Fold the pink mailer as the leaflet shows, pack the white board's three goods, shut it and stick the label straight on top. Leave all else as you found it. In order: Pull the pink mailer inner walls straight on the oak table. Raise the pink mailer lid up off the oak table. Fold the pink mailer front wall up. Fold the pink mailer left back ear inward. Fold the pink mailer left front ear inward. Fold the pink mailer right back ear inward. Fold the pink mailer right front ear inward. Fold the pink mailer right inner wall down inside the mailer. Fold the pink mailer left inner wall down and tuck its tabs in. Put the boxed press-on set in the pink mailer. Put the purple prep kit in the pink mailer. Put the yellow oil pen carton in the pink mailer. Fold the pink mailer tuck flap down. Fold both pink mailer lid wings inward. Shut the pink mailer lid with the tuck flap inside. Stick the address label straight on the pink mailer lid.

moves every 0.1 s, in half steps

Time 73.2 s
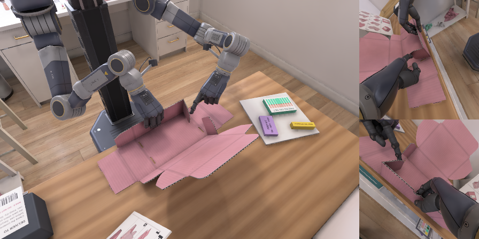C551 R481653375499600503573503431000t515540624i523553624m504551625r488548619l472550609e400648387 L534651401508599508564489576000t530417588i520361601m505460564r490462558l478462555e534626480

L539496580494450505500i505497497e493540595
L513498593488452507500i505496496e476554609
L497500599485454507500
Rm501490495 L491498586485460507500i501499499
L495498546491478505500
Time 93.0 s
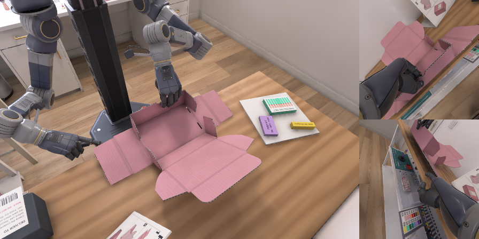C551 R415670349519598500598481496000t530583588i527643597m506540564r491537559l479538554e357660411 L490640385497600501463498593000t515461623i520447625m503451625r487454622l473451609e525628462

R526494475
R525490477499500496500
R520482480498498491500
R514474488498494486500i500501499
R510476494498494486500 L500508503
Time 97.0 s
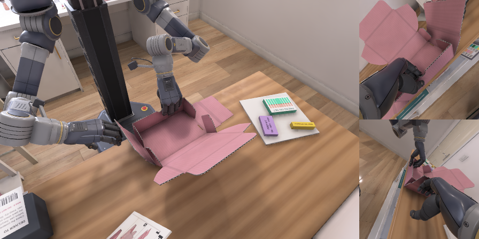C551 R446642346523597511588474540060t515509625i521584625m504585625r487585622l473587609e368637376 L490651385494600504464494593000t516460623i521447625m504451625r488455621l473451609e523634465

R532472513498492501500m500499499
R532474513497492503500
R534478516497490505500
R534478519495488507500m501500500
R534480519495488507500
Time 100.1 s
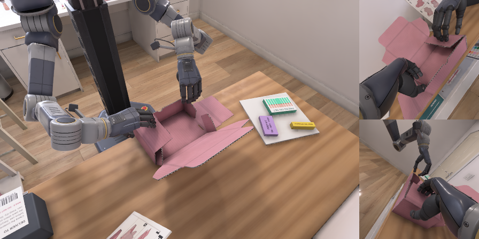C551 R471642359534590525573457554061t515509625i521584625m503586626r487585622l473587609e384638375 L510640394500599486482514597022t515472624i522434625m504435625r488434622l472432609e529636485

L584508544485532497500
Rm501497500 L586508543483532496500
L587508542482530497500
Rm501496499 L587508542483530499500
L564504532487524498500
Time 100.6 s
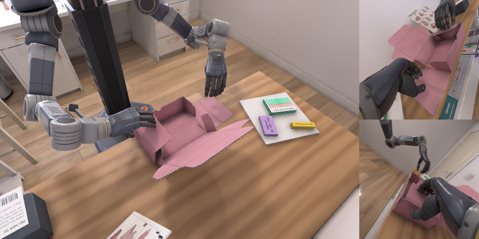C551 R471642359534590525573457554060t515509625i521584625m504585625r487585622l473587609e384638375 L534642405496595471511530595022t515472624i522434625m504435625r488434622l472432609e523643505

L528500515493512498500
Rm500497500
hold
hold
hold
hold
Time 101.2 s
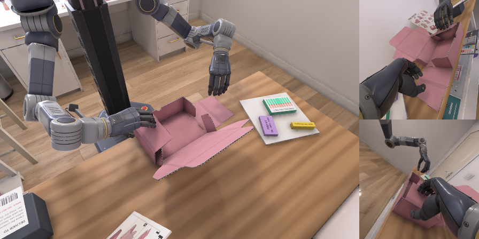C551 R471642359534590525573457554060t515509625i521584625m504585625r487585622l473587609e384638375 L536642406495595469514531594022t515472624i522434625m504435625r488434622l472432609e523643507

Rm500497500 L497500500
hold
L497500500
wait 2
Lt504498500i500496501m500499501
Lt527487497i501477501m500487504r500494501l500499500
Lt546468485i503449492m500462505r498473503l496489500
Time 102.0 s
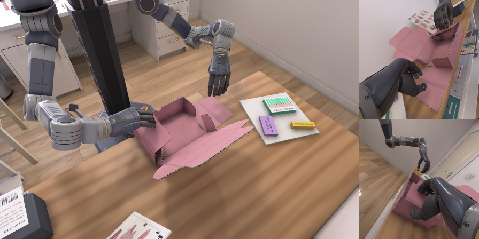C551 R471642359534590525573457554060t515509625i521584625m504585625r487585622l473587609e384638375 L535642405495595469514531594025t524469624i522427626m504431627r487433622l472432609e523644506

Lt545451469i504439479m500436492r496444493l493476497
Lt520444458i503453476m500431474r496435478l490459485
Lt492453463i502476483l491459478
Lt490476479i501491492l495473481
Lt491490492i501494493m501493493r499491491l499489490
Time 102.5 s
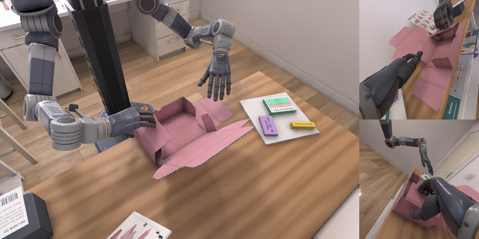C551 R471642359534590525573457554060t515509625i521584625m504585625r487585622l473587609e384638375 L535642405495595469514531594029t561399576i526361602m504350605r483360603l460381590e523644506

Lt495496498l500496495
L492504491498502507500
L481510469494508521500t497499501i500499499
L476514452490512532500t499500501e500506469
L473516449490512535500t501501500
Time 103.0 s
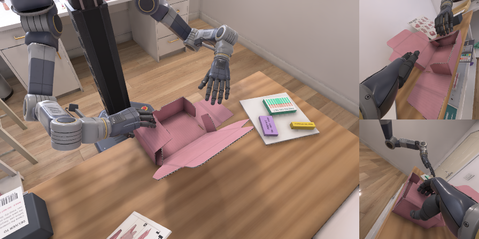C551 R471642359534590525573457554060t515509625i521584625m504584625r487585622l473587609e384638375 L532644399480592466514537592029t556396574i527357596m505347602r482355597l460377585e523645502

L474518451490512535500
L473518449487512534500t499500500
L474520457489510530500t499500500
L480524470494508524500
L486526483496504514500
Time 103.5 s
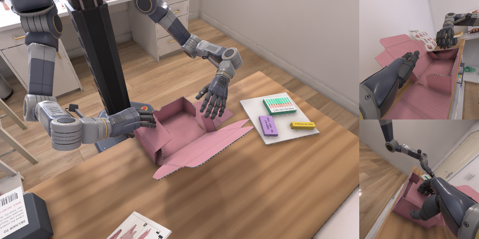C551 R471642359534590525573457554060t515509625i521584625m504584625r487585622l473587609e384638375 L524650387451578462511548587030t555396574i527357597m505347602r482355597l460377585e520648492

L492528496497502505500
L494526505
L492524509
Rm499497501 L489518515
L486512520
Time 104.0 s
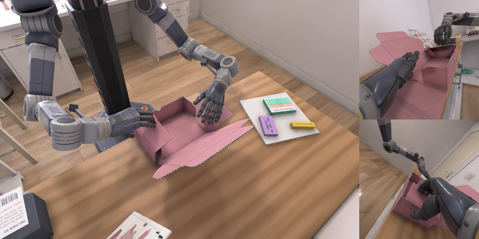C551 R471642359534590525573457554060t515509625i521584625m504584625r487585622l473587609e384638375 L522656388448576461510550586030t555396574i527357597m505347602r482354596l460377585e516651493

L484510524500500497500e487512522
L482514523500500494500r500503503
L486518520498500488500r499503504
Rm501498499 L491522518496500483500r499503504
L499526511492500475500
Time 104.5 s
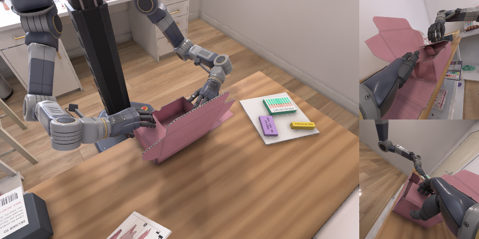C551 R470642359534590525573457554059t515509625i521584625m503583626r487585622l473587609e384638375 L519659393454579459513552584030t555396574i527357597m505347602r483353594l460377585e510656498

L507526502489500468500r498505505
L509520498491500471500r497505506
Rm500499500 Lt503501500r497505506
Lt503502502
hold
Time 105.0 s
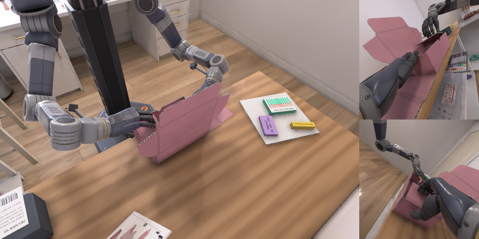C551 R470642359534591525573458554059t515509625i521584625m504583625r487585622l473587609e384638375 L521663393470582452524555580028t555395572i527357597m505347602r483354597l460377585e507658500

Rm501500500 L497510500t503502503r498505505
R501510502508496501500 L497512500t502502503
R503524503524490501500 L497516500504502502500t500502503
R505528506529486504500 Lt501502503
R505516506521488509500m499500500 L500516500t502503504
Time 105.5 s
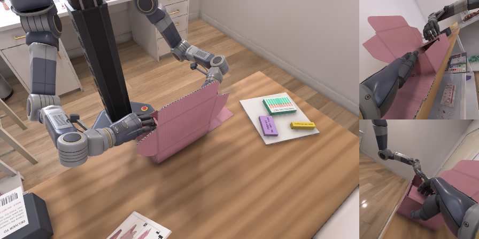C551 R471647360530586542570450551060t515509625i521584625m505584625r487585622l473587609e388637375 L520663393469582452523556580028t553395573i527357597m505347602r483355597l460377585e507658500

R502504506510492512500
R502500506507492512500m499501500 Lt504504504
R501500504506494510500
hold
Lt505504503r498504505
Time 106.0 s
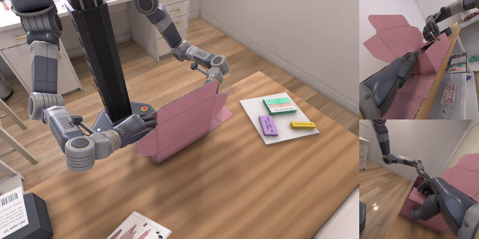C551 R471647361521585548571453552060t515509625i521584625m504585625r487585622l473587609e392633373 L521663393469582452523556580028t553395574i527357597m505347602r482356598l460377585e507658500

Lt506504504
Lr498504504
Rt500501500i500498501r500498500l500499500 Lt505504503
R500504500500498503500t500504500i500494501r500499500l500496500 Lt502503504
R499508498501498507500i500495500 Lt503503503r498503504
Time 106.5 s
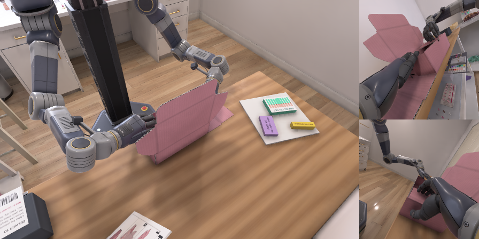C551 R471647361520585548571454553056t515511625i521580626m504585625r487585622l473584610e392633373 L521663393469582452523556580029t554396575i527357597m505347602r482356598l460377585e507658500

R497508497503496510500t500504500i500495500l500496500 Lt506504503
R497508497503496510500t500504500i500495500l500496500 Lt506504503r498503504
R499510498503496510500t500504500i500495500r500499500 Lt507505503r498503503
R496510498503496510500t500504500i500499500l500497500 Lt506504503r498504504
R499510498497496513500t500504500l500497500 Lt507505503
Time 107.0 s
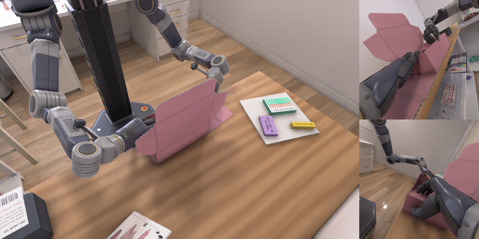C551 R470649360510585551574459554049t515517625i521577626m504585625r487585622l473579609e396629371 L521663393469582452523556580029t555396574i527357597m505347602r482356598l460377585e507658500

R499512498493498516500t500504500l500496500 Lt506504503
R497512500493500519500t500504500l500502500
R498514501493500519500t500504500l499502500e506482492 Lt505505504
R500514500491498521500t500504500 Lt506505503r499502502
R500514500490498519500t500504500l499501500 Lt505504503
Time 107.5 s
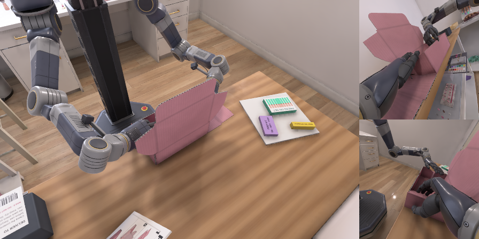C551 R469653359494589545578477558043t515523625i521577626m504585625r487584622l473580609e398624369 L521663393469582452523555580030t557397574i527357597m505347602r482356598l460377585e507658500

R498514501490500519500t500504500
R497512500491500521500t500504500
R499512498491498521500t499504500
R500514500491498518500t499504500 Lt503503503
R497508500496500508500t500504500
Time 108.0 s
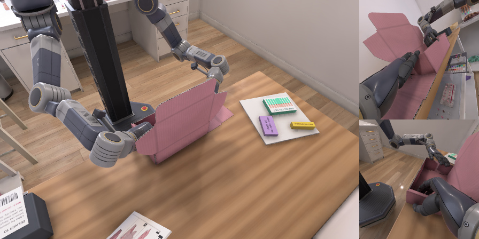C551 R469656359478590538580495559037t515529625i521578626m504585625r487584622l472581609e402621369 L521663393468582452523555580030t557396574i527357597m505347602r482356598l460377585e507658500

R496500498503500497500t500504500 Lr499502502
R496496498508500491500 Lt503504504
R497494500507500489500t500504500i500499500 Lr499501502
R497494500507500489500t500501499i500498499 Lt502504504r499502502
R497494500508500488500t502514495i499490499m500496500r500498500 Lr499502503
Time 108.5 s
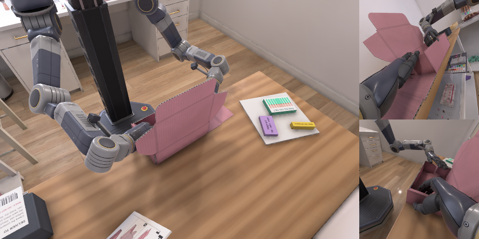C551 R469655359486589544579484559035t515532625i521578625m504585625r487584622l472581609e402622369 L521663393469582452523555580030t556397574i527357597m505347602r482355597l460377585e507658500

R496494498508500488500t503528488i499482497m501492499r500496500l500499500
R497494500509500489500t504534483i499478495m501490498r500495500l500498500
R500494503506500492500t503530485r500495500 Lt502503503r499503503
Rt502528486i500482495m500495499r500495499l500498500 Lr499504504
Ri500481495r500495499l500498500 Lt503503503
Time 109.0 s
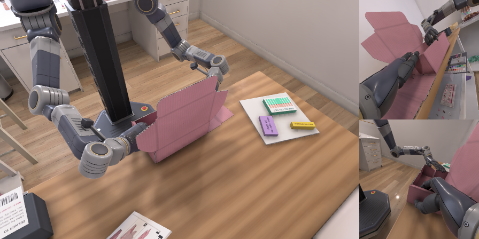C551 R467654359491587548578476558018t517541622i521572625m504574623r487577621l472579609e400623369 L521663393469582452523556580030t554397575i527357597m505347602r483355598l460377585e507658500

Rr500495500 Lr498502502
Rl500498500 Lt504502502r498503503
R505500503500500500500i499480494r500496500 Lr498502501
R507504502494500508500r501496499l500498500
R510508502487500519500
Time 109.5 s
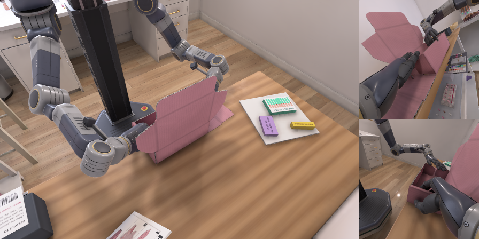C551 R468655358487588545579482559018t516540622i521572625m504574623r488574621l472576609e401623369 L521663393469582452523556580030t556397575i527357597m505347602r483355598l460377585e507658500

R511510504482498523500i500481495l500498500 Lt503502501r497502500
R510510502484498521500 Lr497502500
R507504502494498508500 Lr497502501
R503500500505500493500t502529485i499484496r499497500l500498500 Lt502502501r497501499
R502498499510500487500 Lr498500498
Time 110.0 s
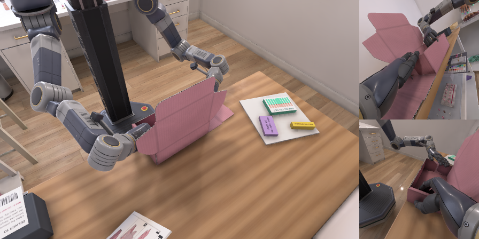C551 R468655358481589541579489560018t515539623i521571625m504574623r488574621l472574609e404620369 L521663393469582452524556580030t555396574i527357597m505347602r482354597l460377585e507658500

R500494500511500485500t502531484i499482495m500496499l500498500 Lt502501501r498500497
R500492500511500485500 Lr498500497
R501490502511500485500 Lt502502502r498499495
Rt502529485i500480494r501495499l500498500 Lr501500500
R501496504 Lt501503504r502501503
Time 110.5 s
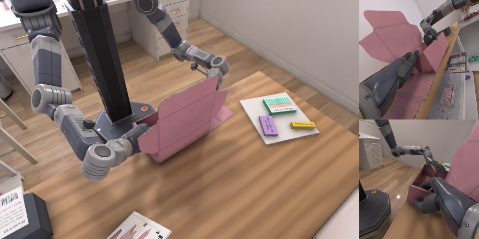C551 R468654358490587548577477559017t516541623i521571625m504573623r488572621l472573609e403622370 L521664393468582453523555580029t555395572i527357597m505347602r481354594l460377585e507658500

Lt503504504r502499501
Lt503504505r501501503
hold
R503498503498500501500 Lt502504505
R504504505493500511500 Lt500503505r500501501
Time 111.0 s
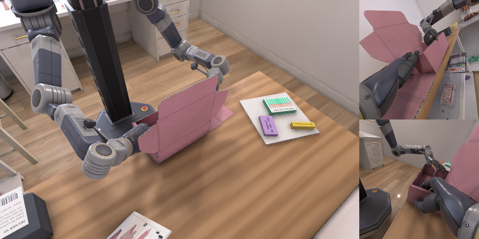C551 R468655358488588546577479560016t516541623i522571625m504572623r488572621l472572609e403621370 L521663393468582453523555580030t556396574i527357597m505347602r482354596l460377585e507658500

R505508506487502519500t501527486e506486495 Lt499503505r500502502
R506510508482502523500 Lt499503505r500501501
R505508506486500517500 Lr500501501
R503504503498500504500t502529485i499483495m500498500 Lr500501501
R500500500508500491500
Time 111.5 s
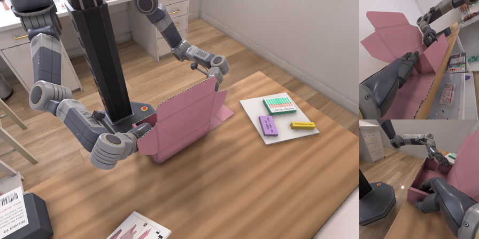C551 R469655358479590539579492560016t515540623i522569624m504572623r488572621l472572609e404619369 L521663393468582453523555580030t554396574i527357597m505347602r483355598l460377585e507658499

R498498501511500485500 Lt500502504
R498494501511500485500 Lt500502504
R498490501511498485500
R498490501510498487500 Lt498502504
R500494503506500492500t502527486i499482495m500497499r500496499l501500500 Lt497502504
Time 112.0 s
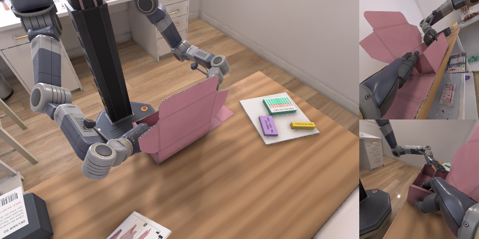C551 R468654358490587547577477560015t515541623i522570625m504572623r488571621l472572609e403621369 L521663393468582453523555580029t554396574i527357597m505347602r483356598l460377585e507658500

hold
Lt499502504
Lr500499500
R503500503498502501500l500498500
R504504505491502511500 Lt498502504
R504510505486502520500 Lr500500499
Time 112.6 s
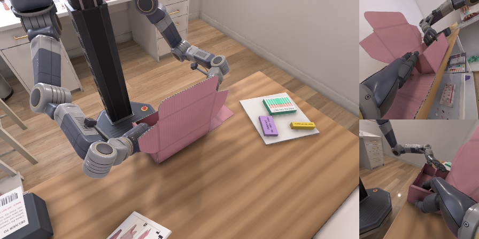C551 R468655358486588545578482560015t515541623i521570625m504571623r488571621l473571609e403621369 L520663393468582453523555580029t553396574i527357597m505347602r483354597l460377585e507658500

R507512505482500523500t502527487l499501500 Lr499501500
R507510505487500516500 Lr499499499
R503504503498502504500 Lt499502504r500500501
R498502501508500491500t503529485i499485496m500499500 L499512498
R497498500511500485500 Lr500501501l500499500
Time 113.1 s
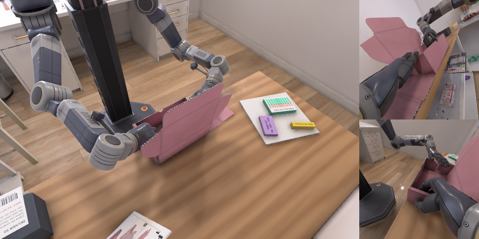C551 R469655358480589540579490561015t515540623i522568624m504571623r488571620l472572609e404620369 L520663393468582453523555580029t553396574i527357597m505347602r483353595l460377585e507658500

R497494500511500485500t503531485i499483496m500497500l500498500 Lr499502502
R498492501511500485500 Ll500500501
R500494500510500487500t503528486i499481495m500496499l500498500 Lt498501503l501500500
R501496502506500492500 Ll501500500
Lr498500499
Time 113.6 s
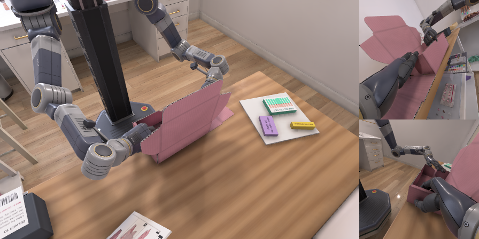C551 R468654358490587548577477560013t516541623i522569625m504570623r488569620l472571609e403621370 L521663393469582452523556580029t552395575i527357597m505347602r484356599l460377586e507658500

Lr498500498
hold
R501500502498502501500 Lr497499497
R504506502491502511500 Lr497499496l501499498
R505510503485502520500 Lr497498495l501499498
